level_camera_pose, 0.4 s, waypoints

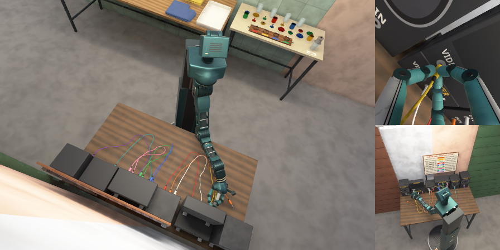R 291 1241 121, -33 37 -87, -88 -46 14, 6, tips 0 -12 151, 8 4 149, -11 6 151. Base. Camera 1374, 10 88 47, 99 -11 0
R573810280467537413412454514006t500500500i500500500m500500500 B500500500

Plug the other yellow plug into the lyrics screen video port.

R572810279467537413412454514010t500519489i478487483m526486481
